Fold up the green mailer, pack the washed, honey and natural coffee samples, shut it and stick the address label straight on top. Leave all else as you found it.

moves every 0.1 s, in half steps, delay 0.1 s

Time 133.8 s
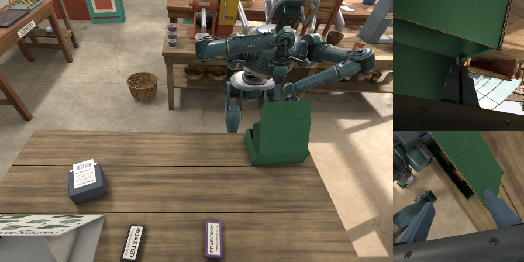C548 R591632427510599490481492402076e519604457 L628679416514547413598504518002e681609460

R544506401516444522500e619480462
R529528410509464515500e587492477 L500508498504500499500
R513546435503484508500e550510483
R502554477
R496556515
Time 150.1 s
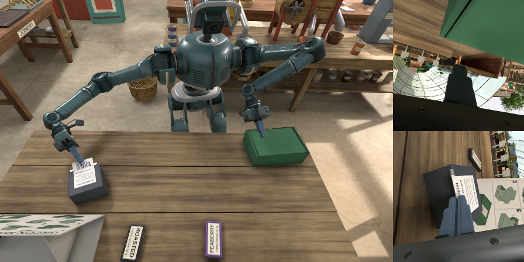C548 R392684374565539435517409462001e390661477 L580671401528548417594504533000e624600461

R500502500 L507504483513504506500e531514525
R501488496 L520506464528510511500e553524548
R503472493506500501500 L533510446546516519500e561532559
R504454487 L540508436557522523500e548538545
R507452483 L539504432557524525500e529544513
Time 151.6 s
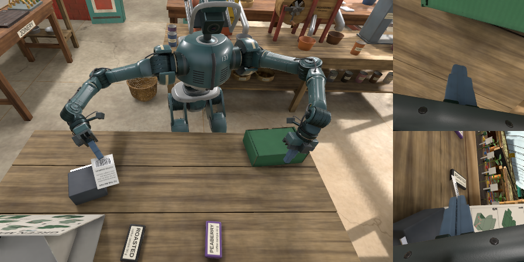C548 R425667366561539431515409461000e388655479 L598674373481597484597521511000e626618455

R627498493498506498500e493470481
R623498493496506499500e493464469 L502500500
R608498494496506499500e495458458
R601498495498504498500e498458450
R593498496498504498500
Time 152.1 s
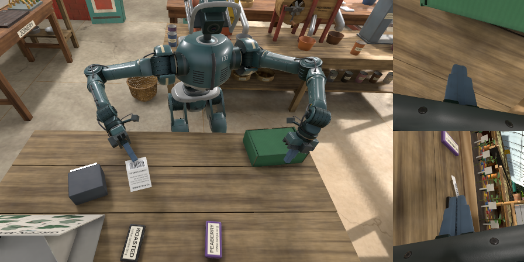C548 R455666365558537427512408462000e386645470 L598674373481597484597521511000e626618455

R587500497
R583498498500504498500
R581498498500506500500
R584498502498506500500
R584498506496506499500
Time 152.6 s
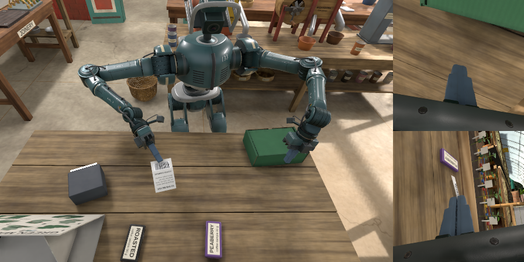C548 R478667365555537425511408463000e389636452 L598674373481597484597521511000e626618455

R593496513e538464412
R609496520498506498500e554476398
R620498528498506498500e578478383
R623496532495506497500e594478383
R621496534496506499500e615484387
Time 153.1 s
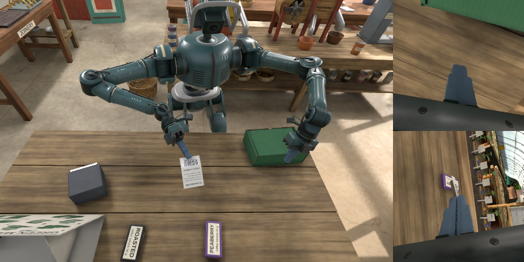C548 R506666370552533421508407465000e406628425 L598674373481597484597521511000e626618455

R622498536498508498500e634490394
R622496536498506498500e643490409
R620500536498506498500e654498427
R622500536496506501500e655504443
R622500536496506501500e660508463
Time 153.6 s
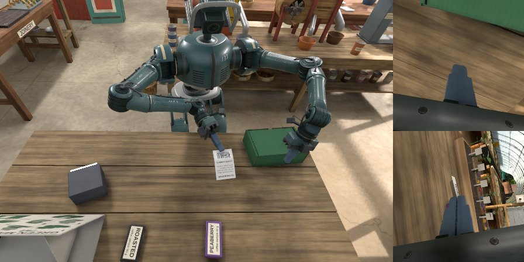C548 R538666380547531417505406467000e443627403 L598675373481597484597521511000e626618455

R619498534498506498500e651510480
R614498536498506498500e635512493
R592498531498504500500e615512507
R565498522498502500500
R536498510
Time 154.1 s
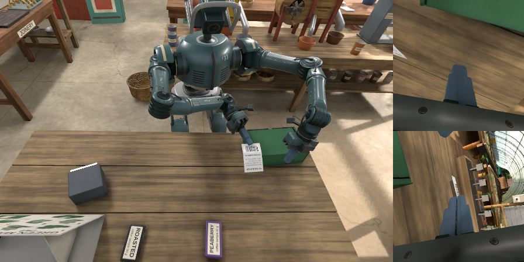C548 R564665388543529415503405469000e475630401 L598675373481597484597521511000e626618455

hold
hold
hold
L500500500 B499502500
B497506500
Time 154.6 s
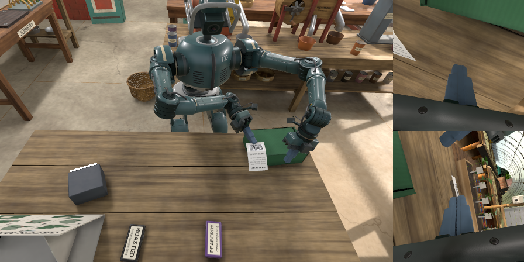C548 R566665388543529415503405469000e477630402 L598674373481597484597521511000e626618455

B495512501
R502500502 B492519501
B490525502
B487529502
B486533502
